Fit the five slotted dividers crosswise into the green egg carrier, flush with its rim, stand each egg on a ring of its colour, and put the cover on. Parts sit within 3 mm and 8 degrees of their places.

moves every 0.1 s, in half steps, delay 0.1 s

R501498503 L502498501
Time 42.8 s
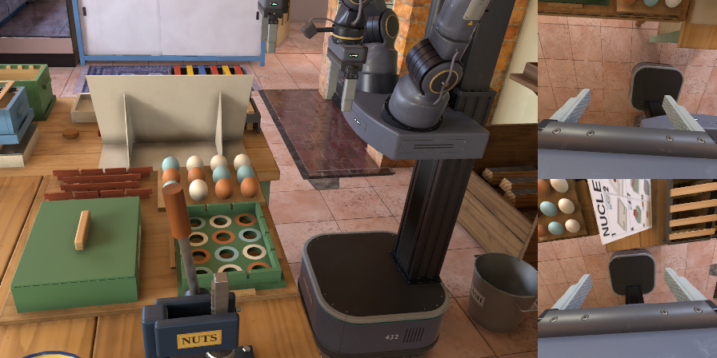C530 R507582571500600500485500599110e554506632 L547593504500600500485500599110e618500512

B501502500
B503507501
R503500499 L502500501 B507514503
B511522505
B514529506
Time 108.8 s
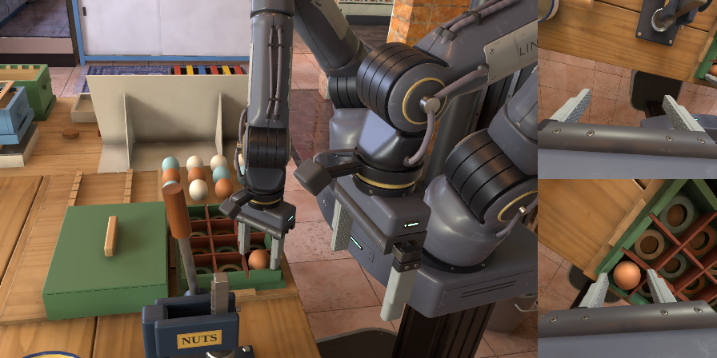C530 R506644427500600501417500556058e507519467 L535593357500600500467500595110e603500377

R490448535
R481452566
R471466590
R467484601
R466496603
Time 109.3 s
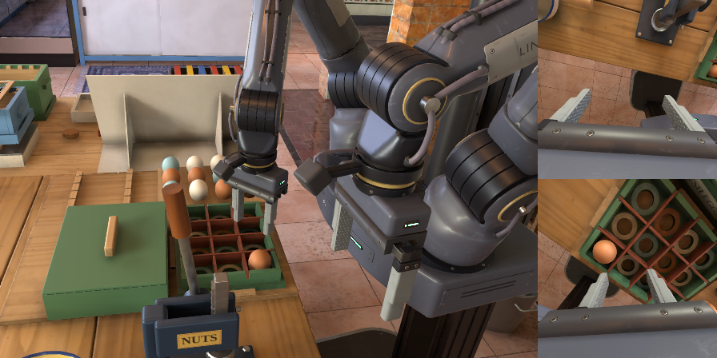C530 R502633441500600500417500556058e509511484 L535593357500600500467500595110e603500377

R468498604
R467498605
R468500602
R467500601
R467500601
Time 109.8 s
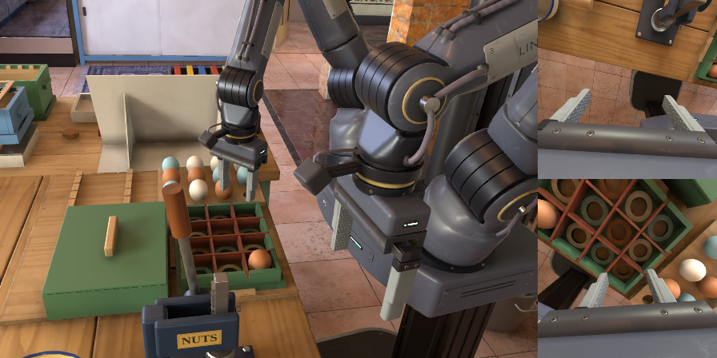C530 R493633468500600500417500556058e512509504 L535593357500600500467500595110e603500377

R467504599
R470510592
R479516567
R488520538
R496514516
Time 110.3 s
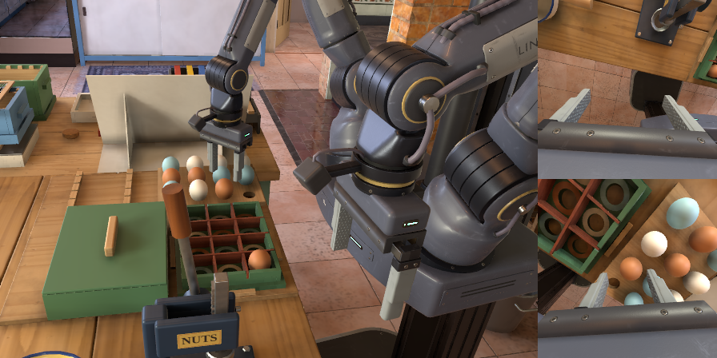C530 R485636489500600500417500556058e514509517 L535592357500600500467500595110e603500377

hold
R502498501
hold
hold
hold
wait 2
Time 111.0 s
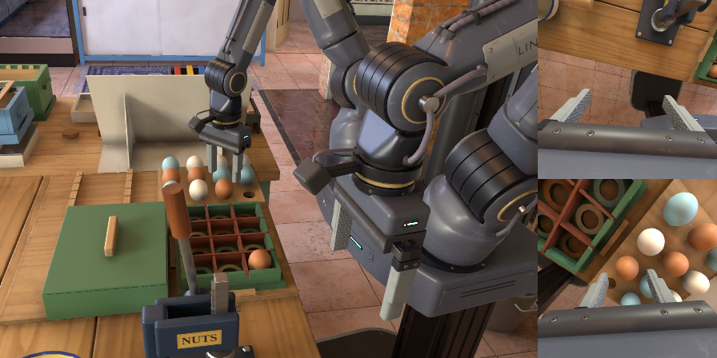C530 R485637491500600500417500556058e513510517 L535593357500600500467500595110e603500377

R503498499
hold
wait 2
R502514501
R502528501
R502532501
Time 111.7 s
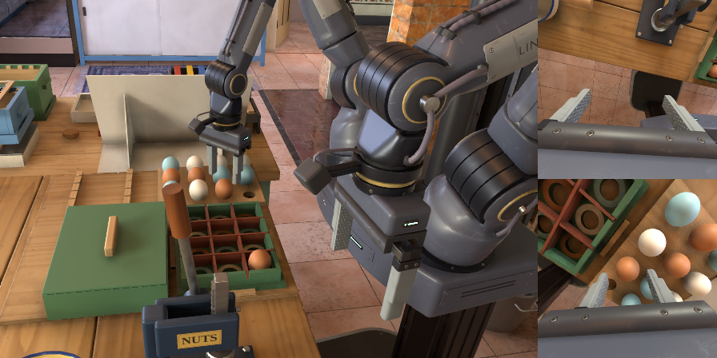C530 R485639490500600500417500556058e512511517 L535592357500600500467500595110e603500377

R502526501
R502516501
hold
hold
R503498499497500501478
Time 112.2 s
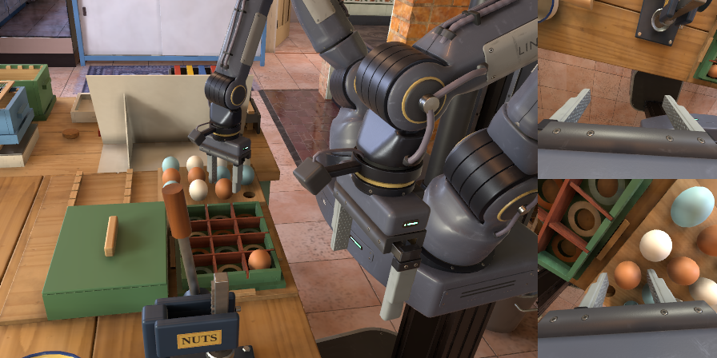C530 R485644491500600500417500556058e507514514 L535592357500600500467500595110e603500377

hold
R502498501500500500500
hold
hold
hold
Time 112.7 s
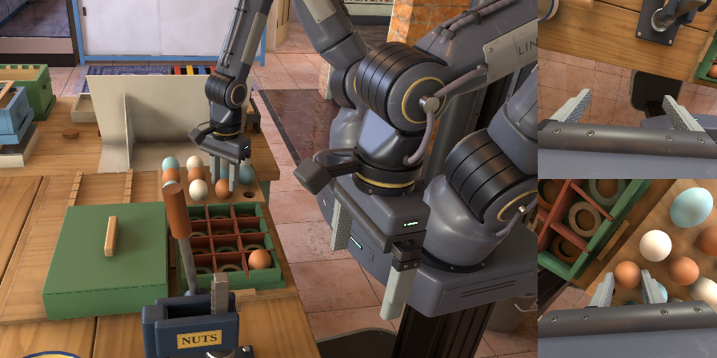C530 R485644490500600500417500556040e507514514 L535593357500600500467500595110e603500377

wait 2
R502482501
R501460498
R499436487
R496426468
R492440440
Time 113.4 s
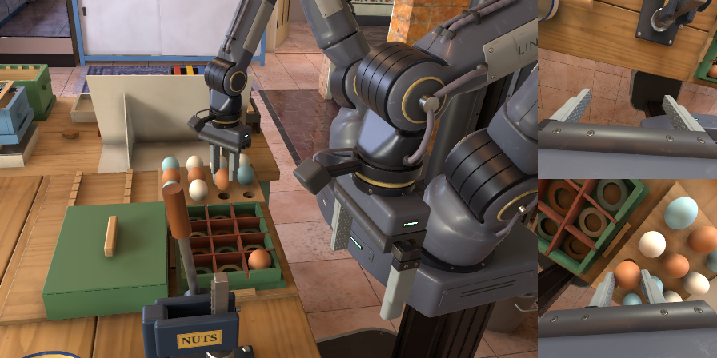C530 R485634488500600500417500556040e513510517 L535592357500600500467500595110e603500377

R489464417
R487484401
R485496401
R486500399
R486498399e460522444
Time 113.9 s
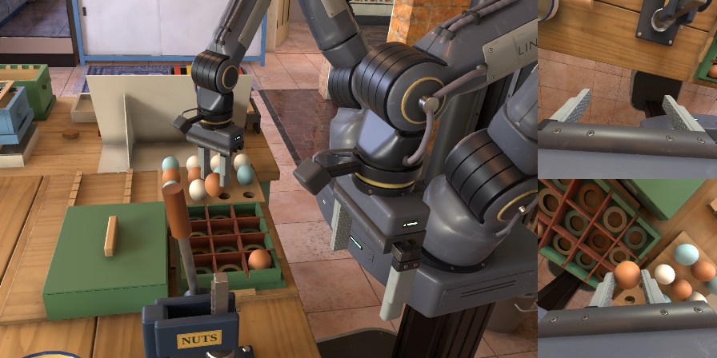C530 R481628466500600500417500556040e512509509 L535593357500600500467500595110e603500377

R488498400
R485500401
R486512408
R488524419
R495530450
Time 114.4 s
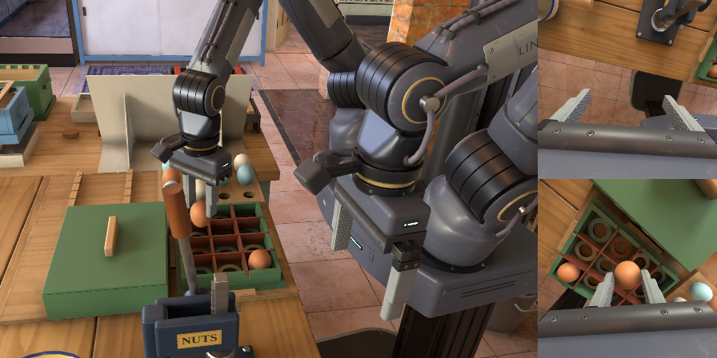C530 R477629440500600500417500556040e502515492 L535593357500600500467500595110e603501377

R498530478
R500520496
hold
hold
hold
hold
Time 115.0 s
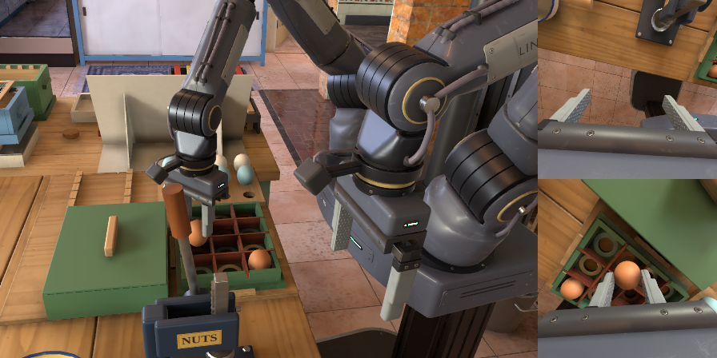C530 R476635435500600500417500556040e498520485 L535593357500600500467500595110e603501377

hold
R501498503
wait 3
R503512503
R503526503
R501536503
R501536503
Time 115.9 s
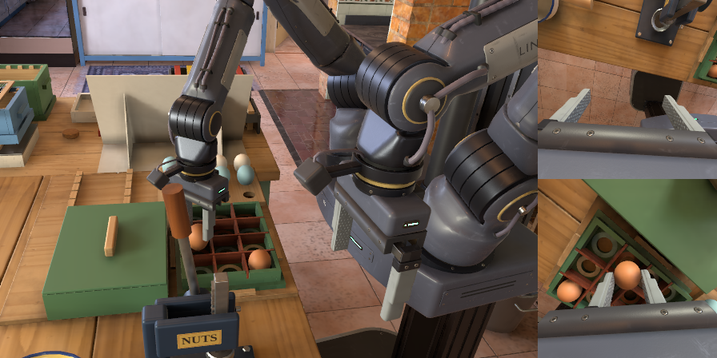C530 R477638435500600500417500556040e498521484 L535593357500600500467500595110e603501377

R502530501
R502518501500500500518
R502508501
hold
hold
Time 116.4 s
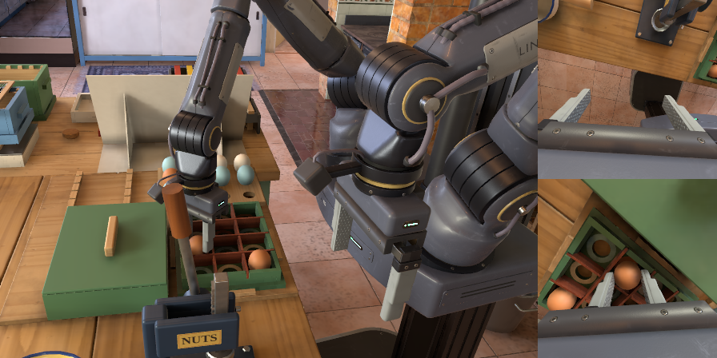C530 R477644435500600500417500556040e495525481 L535593357500600500467500595110e603501377

hold
hold
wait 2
R499480502
R500460506
R498450532
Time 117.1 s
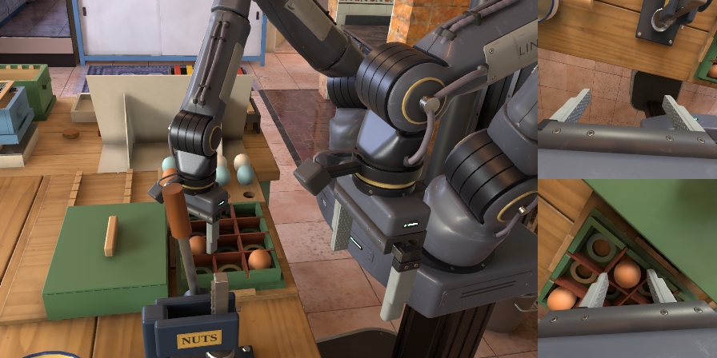C530 R476641435500600500417500556058e496522483 L535593357500600500467500595110e603501377

R495452563
R491466585
R489482599
R489496604
R488498606
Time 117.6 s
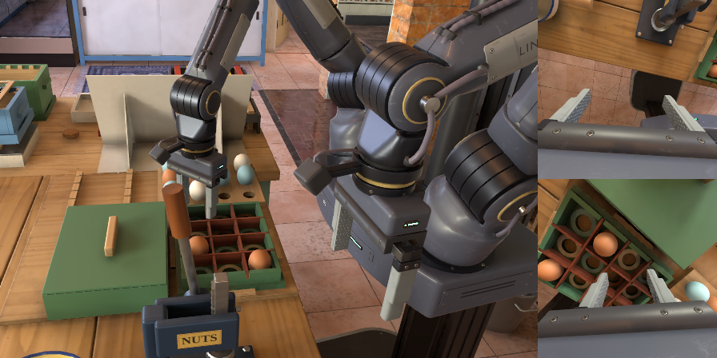C530 R475633451500600500417500556058e501516497 L535593357500600500467500595110e603501377

R489500604
R488500601
R489504599
R491510589
R495516563
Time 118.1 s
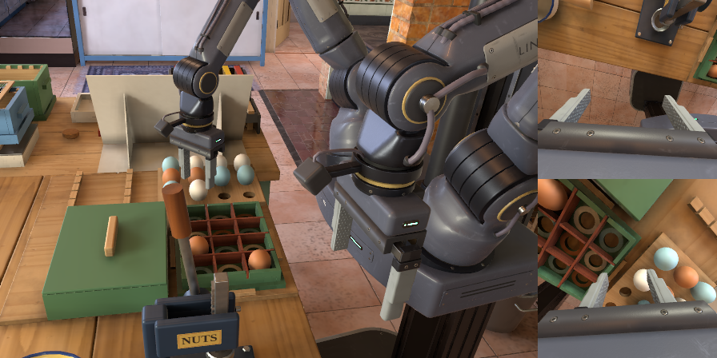C530 R471634481500600500417500556058e507514515 L535592357500600500467500595110e603501377

R497520538
R500514515
R500504504
R502498501
hold
hold
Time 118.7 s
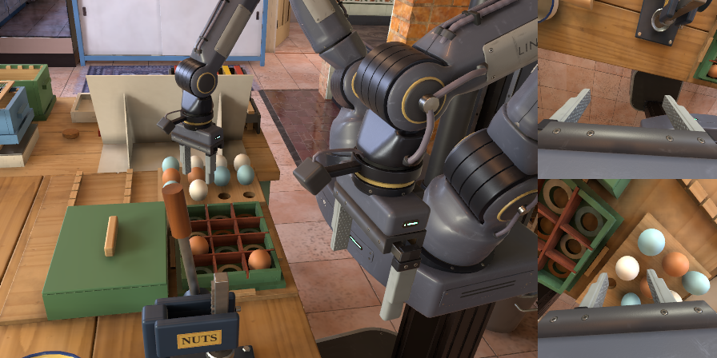C530 R470637488500600500417500556058e506515517 L535593357500600500467500595110e603501377

R502512501
R502526501
R502532501
R500528500
R503514499
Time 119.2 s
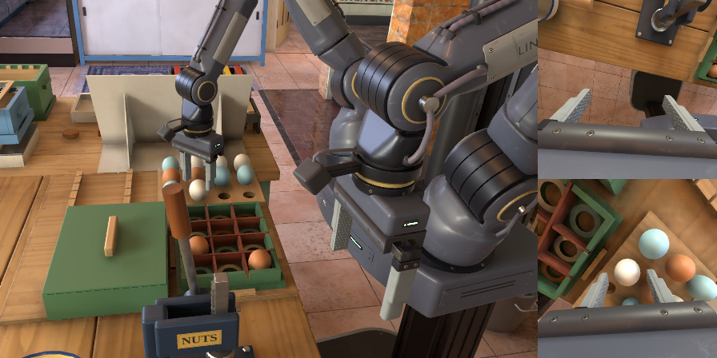C530 R470642488500600500417500556058e503517515 L535593357500600500467500595110e603501377

R503504499
hold
R500498500499500502479
hold
R502498501
hold
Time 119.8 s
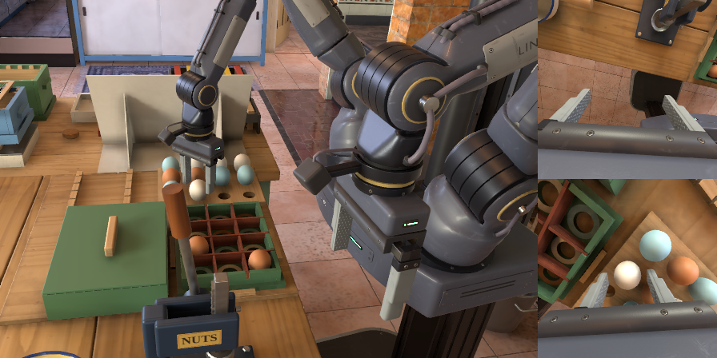C530 R470644488500600500417500556053e501518515 L535592357500600500467500595110e603501377

hold
hold
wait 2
R502476501
R503450497
R509428478
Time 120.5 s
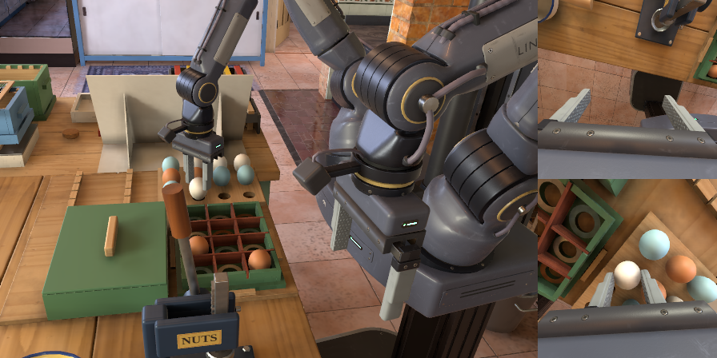C530 R470641488500600500417500556040e503517515 L535593357500600500467500595110e603501377

R519424454
R530446424e522480483
R536472402
R540492393
R541498391
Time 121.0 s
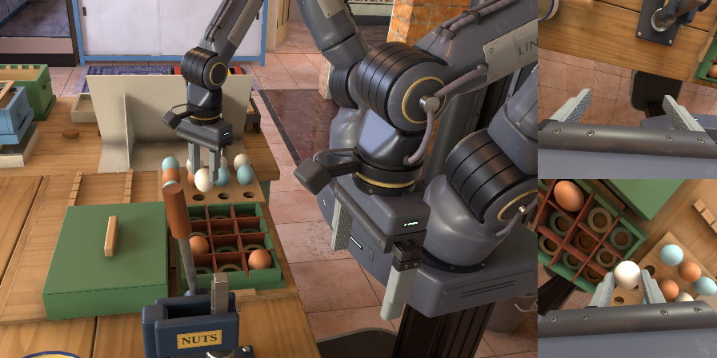C530 R478627467500600500417500556040e509511509 L535593357500600500467500595110e603500377

R541500391
R540498393
R539498395
R541500391
R539508397
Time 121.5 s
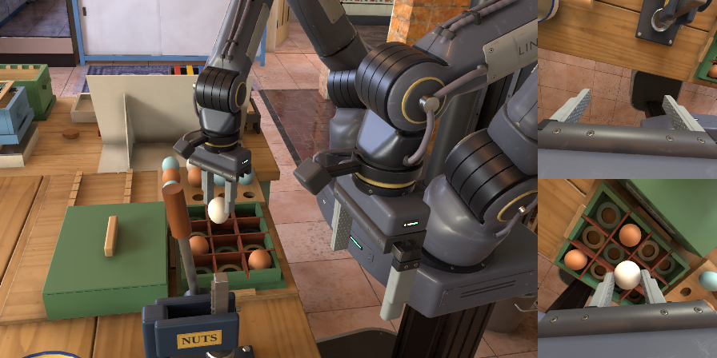C530 R488628439500600500417500556040e506513490 L535593357500600500467500595110e603500377

R536518404
R524530436
R512534470
R503524493
hold
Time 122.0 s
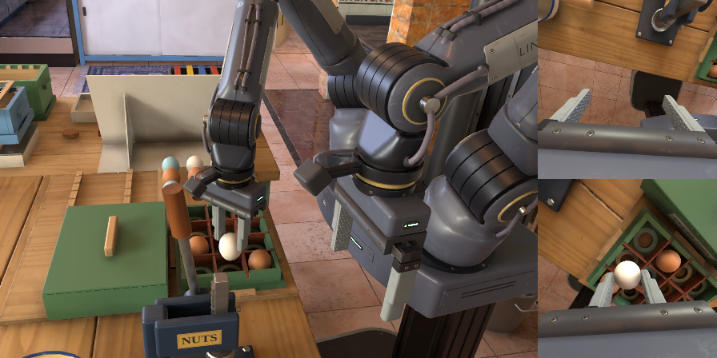C530 R493635424500600500417500556040e503518476 L535593357500600500467500595110e603500377

hold
hold
R501512503
R501524503
R501534503
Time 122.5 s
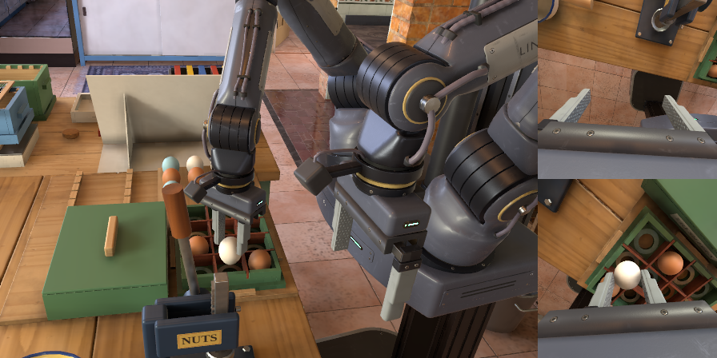C530 R493637424500600500417500556040e503518475 L535593357500600500467500595110e603500377

R501534503
R501530503
R501520503500502500518
hold
hold
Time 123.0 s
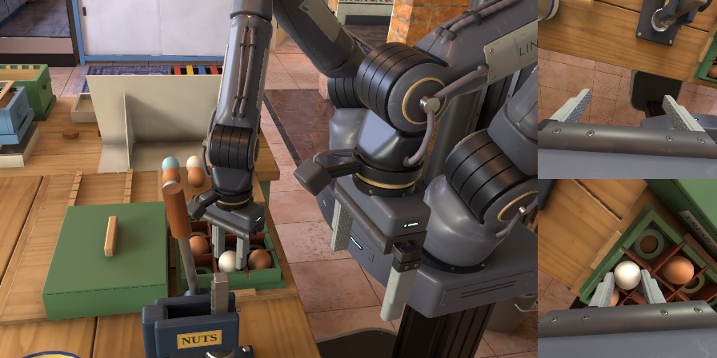C530 R493644424500600500418500557040e501523470 L535593357500600500467500595110e603500377

hold
hold
R502500501
hold
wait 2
R501476503
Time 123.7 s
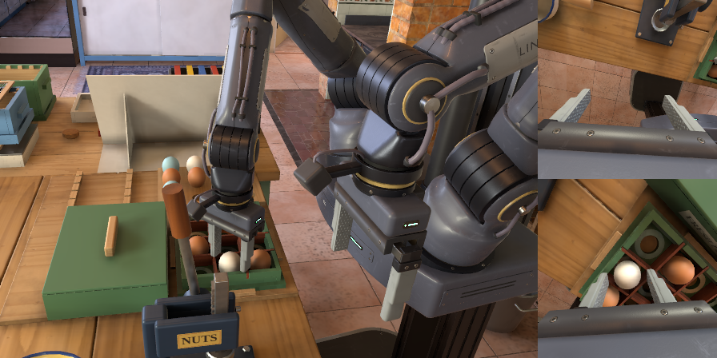C530 R493644424500600500418500557058e501523470 L535593357500600500467500595110e603500377

R497454507
R481448535
R462456564
R449470587
R443486595
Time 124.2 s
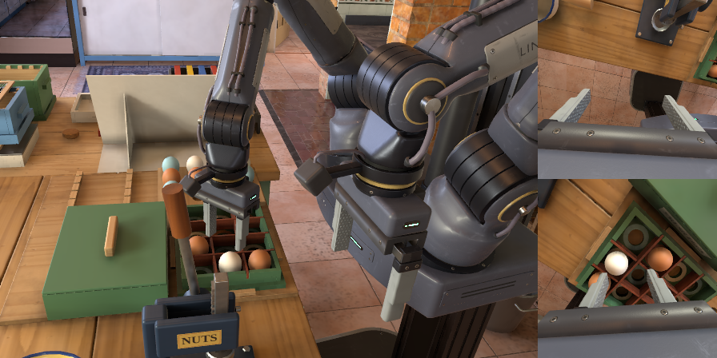C530 R489635430500600500418500557058e502517481 L535593357500600500467500595110e603500377

R443496595e489500578
R442498597e491502574
R441498599
R442500597
R444500594
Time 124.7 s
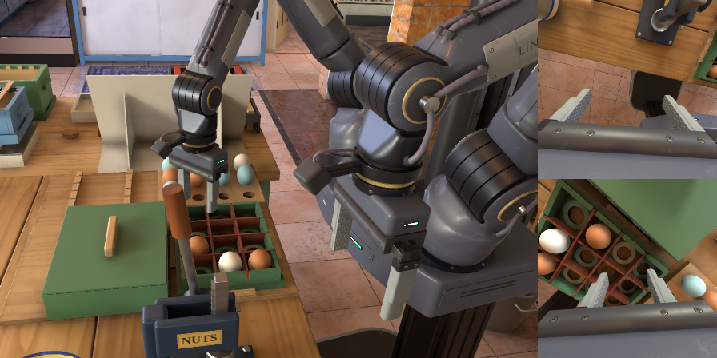C530 R473633456500600500418500557058e501516501 L535592357500600500467500595110e603500377

R443500595
R444502594
R451508586
R463516563
R478522538
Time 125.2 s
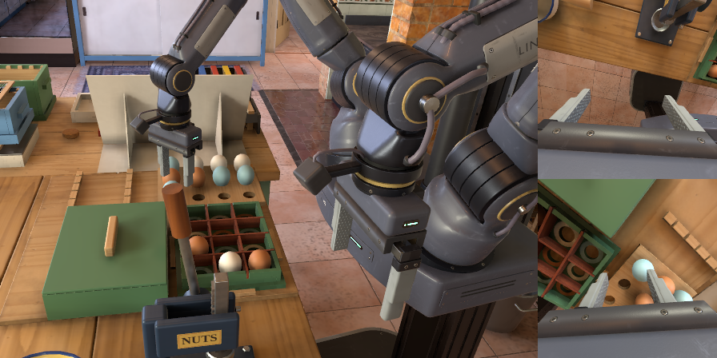C530 R458634482500600500418500557058e500519516 L535592357500600500467500595110e603500377

R490514518
R500504506
hold
hold
hold
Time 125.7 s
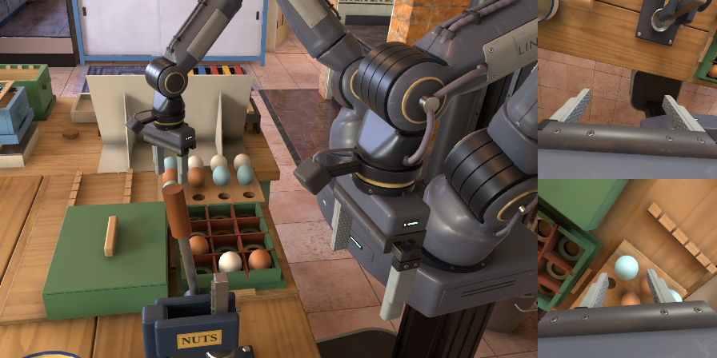C530 R456637485500600500418500557058e499521516 L535592357500600500467500595110e603500377

hold
hold
R501498498
hold
R503498499
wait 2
R502514501
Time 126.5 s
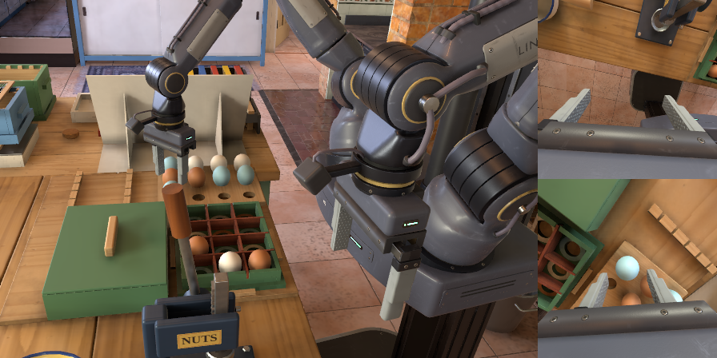C530 R456637485500600500418500557058e499521516 L535593357500600500467500595110e603500377

R502526501
R502532501500498500500
R502526501
R503516499
hold
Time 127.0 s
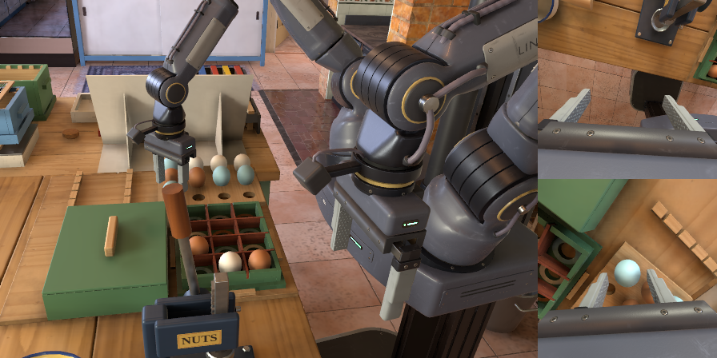C530 R456643485500600500417500556058e496524515 L535593357500600500467500595110e603500377

hold
R502498501500500500478
hold
hold
hold
hold
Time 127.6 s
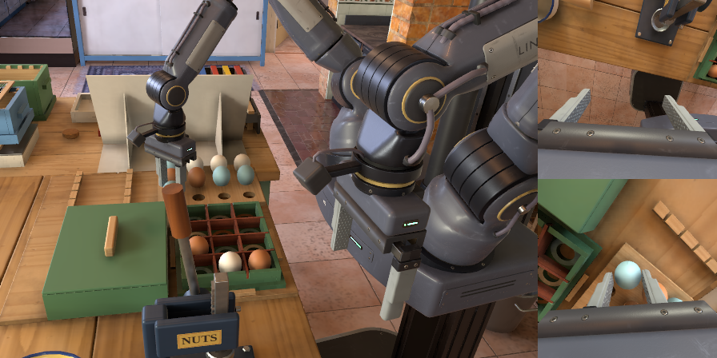C530 R456644485500600500417500556040e495524515 L535592357500600500467500595110e603500377

R502500501
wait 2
R502476501
R503450497
R510428476
R520422452
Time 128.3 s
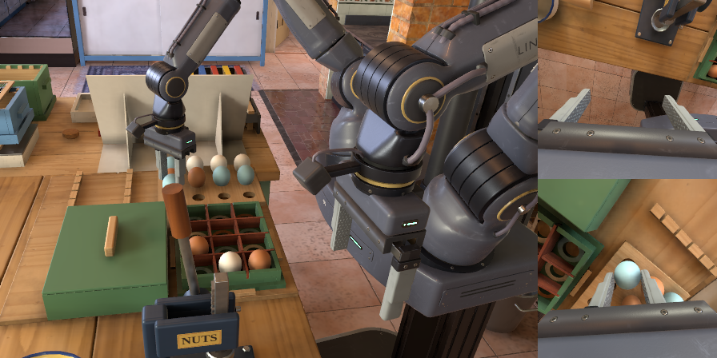C530 R456637484500600500417500556040e498522515 L535592357500600500467500595110e603500377

R529444425
R537472405
R542494394
R544498390
R543498392e487508443
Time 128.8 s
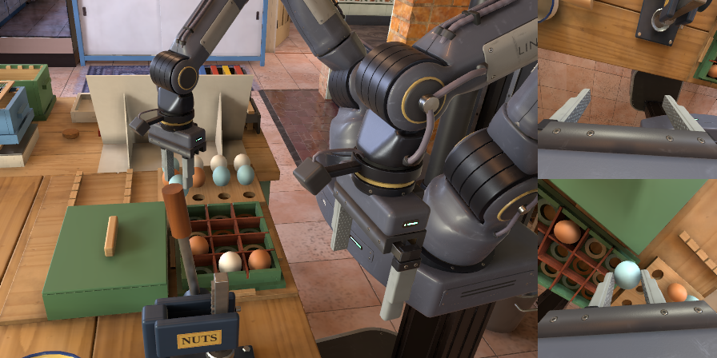C530 R464628461500600500417500556040e502516507 L535593357500600500467500595110e603500377

R540498393
R540498393
R542500394
R540508400
R537520407
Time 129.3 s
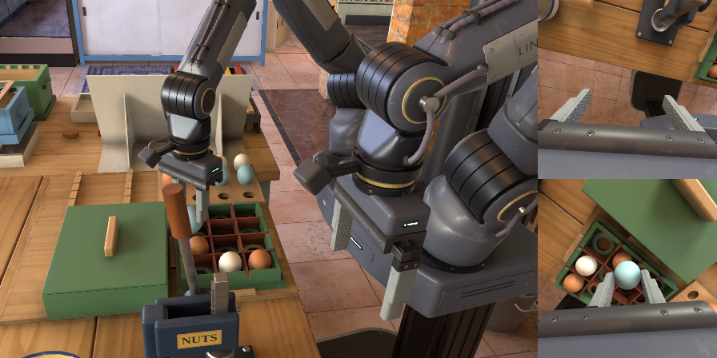C530 R475628433500600500417500556040e500518489 L535593357500600500467500595110e603501377

R526530437
R513534469
R503522493
hold
hold
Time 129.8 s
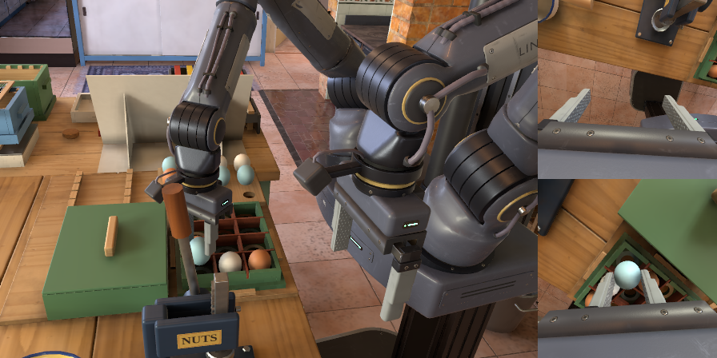C530 R479635421500600500417500556040e498523476 L535593357500600500467500595110e603501377

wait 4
R501498503
hold
hold
R501512503
R501526503
R501536503
R501536503
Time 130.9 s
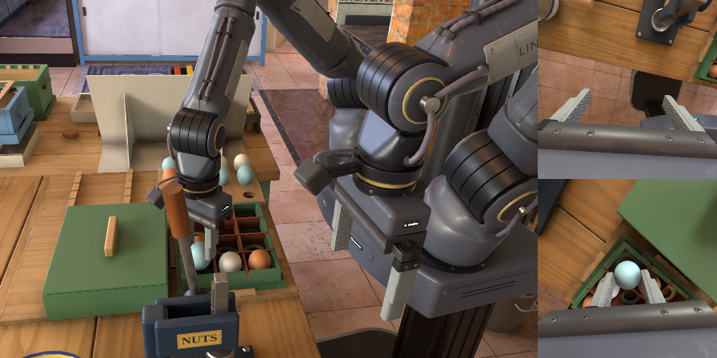C530 R479638421500600500417500556040e497525475 L535593357500600500467500595110e603501377

R501530503
R501520503500500500518
R502508501
hold
R501500503
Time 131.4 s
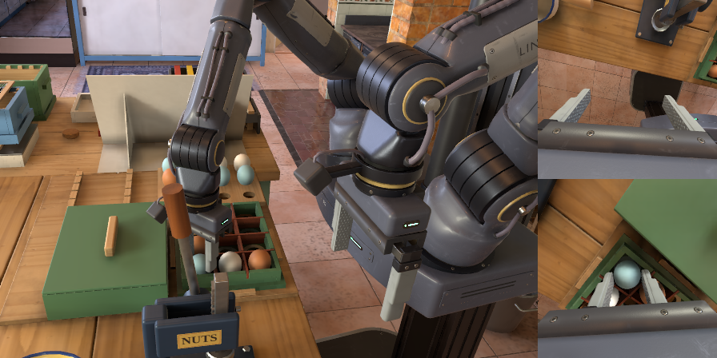C530 R479644421500600500417500556057e495528472 L535593357500600500467500595110e603501377

hold
hold
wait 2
R502478501
R501458507
R508448534
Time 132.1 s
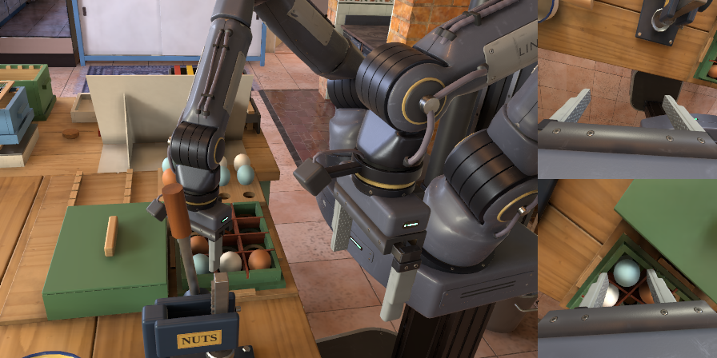C530 R479641421500600500417500556058e495527473 L535593357500600500467500595110e603501377

R514452566
R519468590
R520484602
R522496604
R523498605
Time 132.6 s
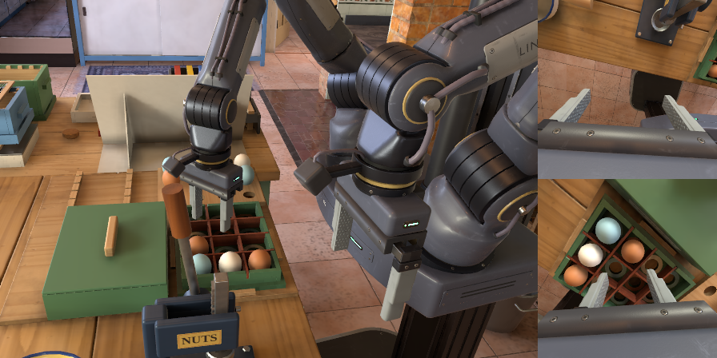C530 R483633441500600500417500556058e501517488 L535593357500600500467500595110e603501377

R523500605
R522500604
R523498607
R523498607
R522500602
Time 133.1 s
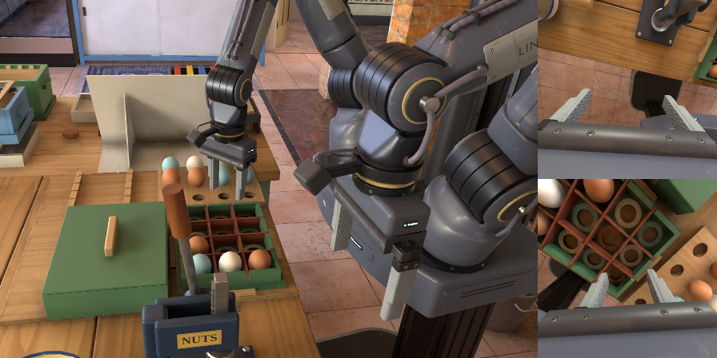C530 R489633472500600500417500556058e512509509 L535593357500600500467500595110e603501377

R522500602
R522500602
R522500604
R520504602
R520508593
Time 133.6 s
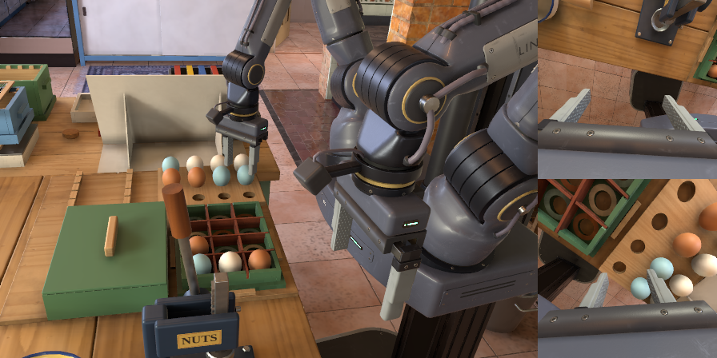C530 R494633496500600500417500556058e522506520 L535592357500600500467500595110e603501377

R517516568
R510520539
R503514514
hold
hold
